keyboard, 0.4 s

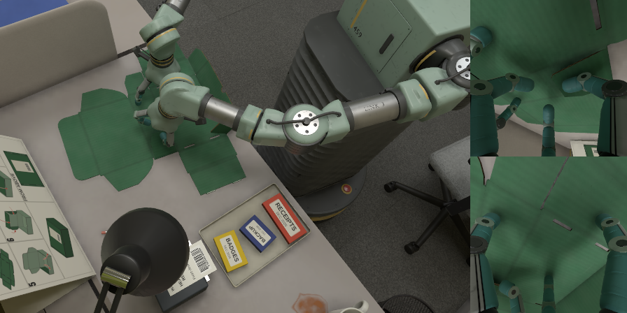R -92 895 632, 1 100 0, 90 -1 43, 142, tips 0 -81 146, 68 40 147, -70 40 147. L -99 885 514, -25 95 20, 40 29 -87, 44, tips 0 29 132, 26 -15 133, -26 -15 132. Base. Camera 1660, 12 89 44, 99 -13 0

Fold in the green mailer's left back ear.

R> x13 thumb 0 1 1 L> d1 f3 w1 x1
